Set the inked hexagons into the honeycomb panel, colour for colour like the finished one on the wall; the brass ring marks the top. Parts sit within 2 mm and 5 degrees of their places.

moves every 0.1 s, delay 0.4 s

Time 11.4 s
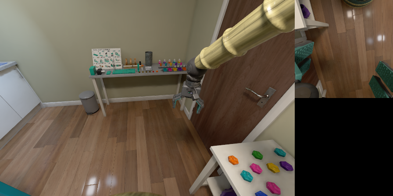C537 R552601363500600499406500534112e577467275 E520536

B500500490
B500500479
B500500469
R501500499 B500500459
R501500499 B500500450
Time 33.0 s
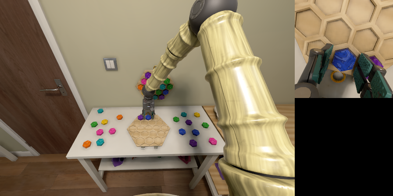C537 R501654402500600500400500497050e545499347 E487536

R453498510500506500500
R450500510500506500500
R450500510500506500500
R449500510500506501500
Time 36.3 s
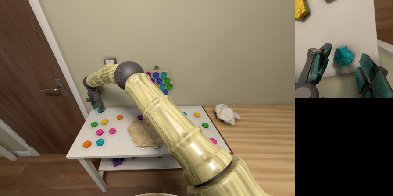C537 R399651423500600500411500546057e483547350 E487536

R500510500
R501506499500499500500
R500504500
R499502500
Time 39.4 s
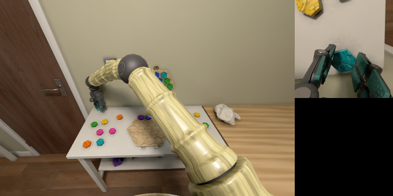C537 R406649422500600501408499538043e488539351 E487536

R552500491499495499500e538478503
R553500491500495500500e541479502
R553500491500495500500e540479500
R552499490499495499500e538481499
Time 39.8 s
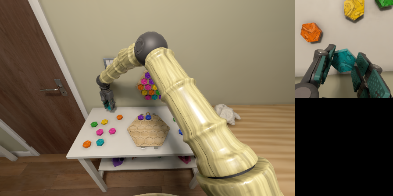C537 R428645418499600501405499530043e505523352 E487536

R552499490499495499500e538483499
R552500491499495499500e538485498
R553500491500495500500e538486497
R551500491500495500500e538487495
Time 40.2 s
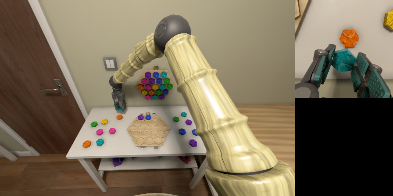C537 R450645414499600501403499523043e522512352 E487536

R552500490500495499500e538488495
R552500490499494499500
R551501491499494499500
R549503491500495499500
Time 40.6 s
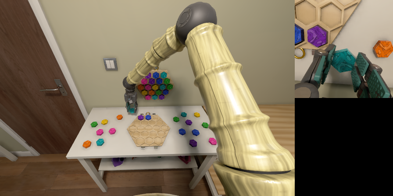C537 R473645410499600501401499515043e539505351 E487536

R546504491500495499500e535496494
R538505493500495500500e531500496
R530506495500495500500e523501497
R519506497500496499500
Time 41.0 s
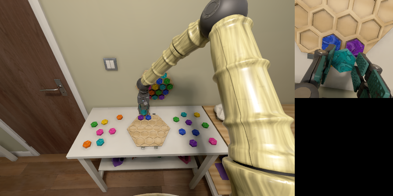C537 R495646406499600500400499507043e556501349 E487536

R511505498500497499500
R504502499
hold
hold
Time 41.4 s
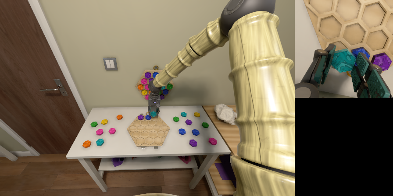C537 R512648403499600501400499499043e569500347 E487536

hold
hold
hold
R499499499
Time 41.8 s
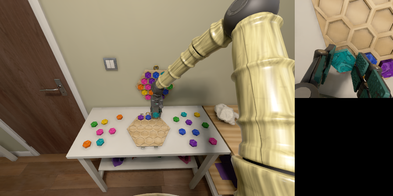C537 R516649403500600500400500496043e570500347 E487536

hold
hold
hold
R500504501
R500508501
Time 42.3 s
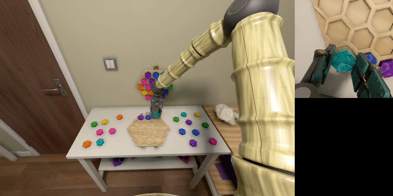C537 R515649402500600500400500496043e570500347 E487536

R500511501
R500511501
R500509500
R500507500
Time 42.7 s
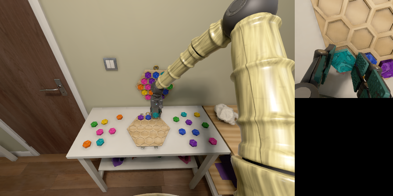C536 R515650403500600500400500496043e570500347 E487536

R500506500
R500504500
R500502499
hold
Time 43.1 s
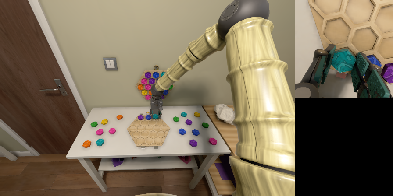C537 R515655403500600500400500496043e568503349 E487536

hold
R500501500499500500510
hold
R500500500
R499498499
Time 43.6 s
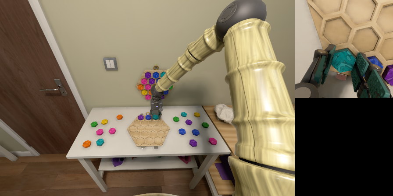C536 R515656403500600501400500496043e568504350 E487536

R499494499
R499490499500500500493
R497485499500498500500e506493494
R494482498500497500508e506492494
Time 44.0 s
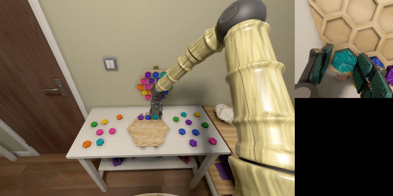C537 R516656403500600500400500496053e568504350 E487536

R485484495500496500500e498492495
R475488491500495500500e488493497
R463495487500495500500e477496500
R454498485500495500500e469497501
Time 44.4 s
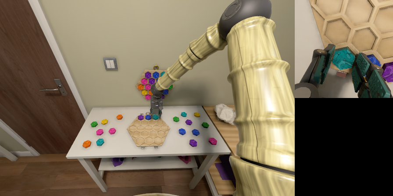C537 R515652403500600500400500495046e570502349 E487536

R452500484500495500500e465499502
R451499484500495500500e466500501
R451499483500495500500e466501501
R450500483500495500500e465502500
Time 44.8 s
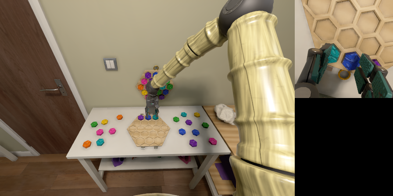C537 R505647399500600500401500489057e565499347 E487536

R450500483500495501500e465503499
R450500483500495501500e467504499
R451499483500495501500e467504499
R451499483500495500500e467505498
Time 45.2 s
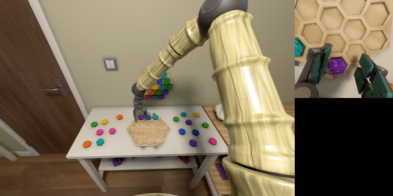C537 R484647392500600500402500481057e549499348 E487536

R451500483500495500500
R451500483500495501500
R452501483500495501500
R451502483500494501500e468510497
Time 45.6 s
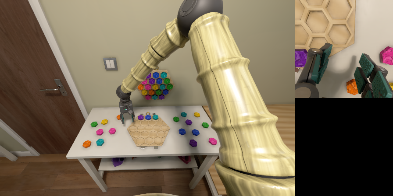C537 R463647385500600500403500474057e534500347 E487536

R454503484500494500500e470512498
R457504486500495500500e471512497
R464505488500495501500e475512497
R472505490500495501500e481511498
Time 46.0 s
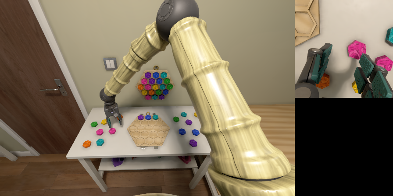C537 R442647377500600500406500467057e518503345 E487536

R482505493500496501500e488509500
R490505496e493506501
R495504498500499500500e496503501
Re499501501
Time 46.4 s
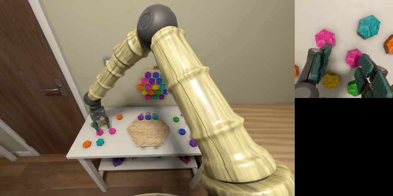C537 R424649371500600500409500459057e506508344 E487536

hold
hold
hold
hold
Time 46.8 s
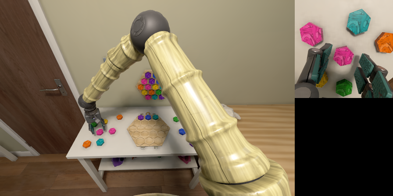C537 R418651369500600500410500455057e502511344 E487536

hold
R501500500
hold
hold
hold
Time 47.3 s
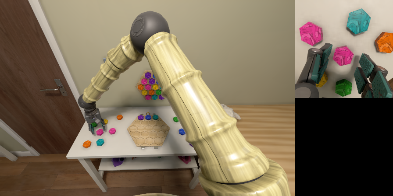C537 R418651369500600500411500455057e502512344 E487536

R500504500
R500509500
R499512500
R499512500
R500510500
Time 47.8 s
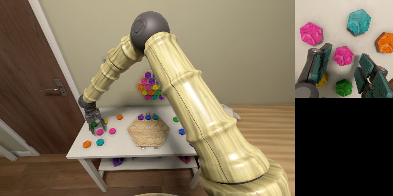C537 R418652369500600500411500455057e502512344 E487536

R500507500
R500504500
R500502500
hold
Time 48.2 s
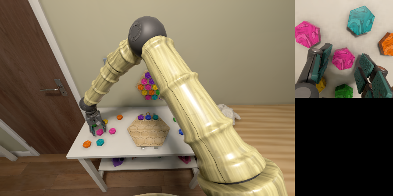C537 R418657369500600500411500455057e500514345 E487536

R500500500501500500480
hold
R500500499500500500500
hold
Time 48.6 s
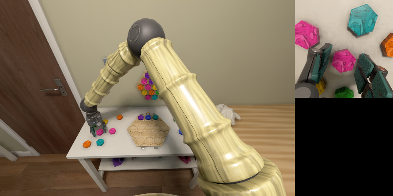C537 R418658369500600500411500455057e499515345 E487536

R500500500
R500500500500500500492
hold
hold
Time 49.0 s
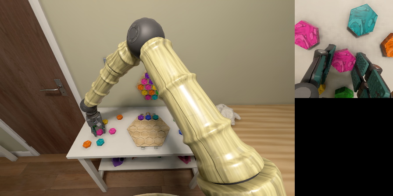C536 R418658369500600500411500455043e499515345 E487536

R500495500
R500489500
R502484500500502500500
R505482501500504500500e510489498
R513481504500506500500
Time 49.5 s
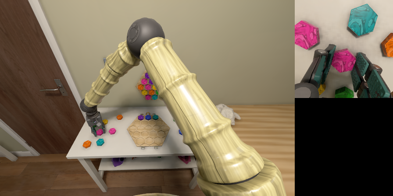C537 R418658369500600500411500455043e499515345 E487536

R524482508500507500500
R535484511500507500500
R542487513499507500500
R546492515499507500500e536488504
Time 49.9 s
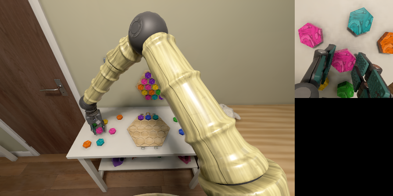C536 R419653370500600500409500458043e501511344 E487536

R547497515500507500500e534491505
R546500514500506499500e530492503
R545500514500506499500e528492502
R546501515500507499500e529493502
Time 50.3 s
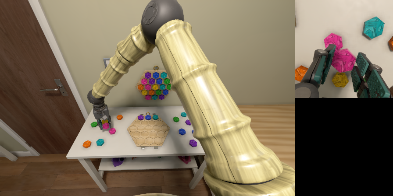C536 R432646374500600500405500468043e512503343 E487536

R546501515500507500500e529494502
R544503514500507500500e527496502
R541504513500507499500e524497502
R533505510500507499500e518499501
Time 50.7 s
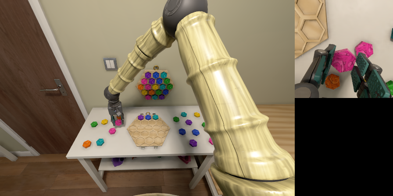C537 R453645380500600500403500477043e527499345 E487536

R525505508500507500500
R517505506500505500500
R510504503500504499500
R504503501
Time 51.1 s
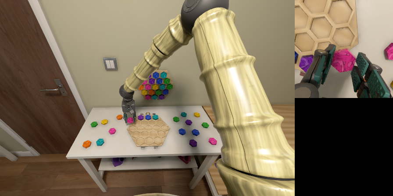C537 R472646387499600500401499488043e539498346 E487536

R500501500
R500500500
hold
R500500500
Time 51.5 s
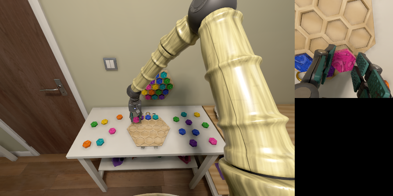C537 R480648389500600500400500496043e542498346 E487536

R500504500
R500508500
R500511500
R500512500
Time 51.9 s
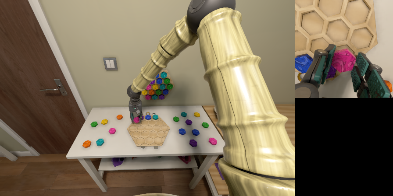C537 R480649389500600500400500496043e542498346 E487536

R501511500501500501500
R501508500
R500505499
R499503500
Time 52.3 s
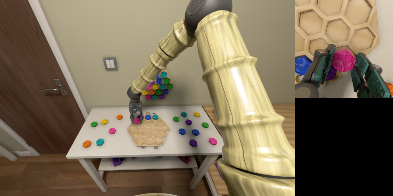C537 R480652389500600500400500496043e541499347 E487536

R500503500
hold
hold
R500500500
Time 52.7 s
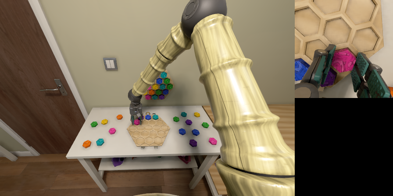C537 R480656390499600500400499496043e539501349 E487536

hold
hold
hold
R500500500500500500510
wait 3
R500498500
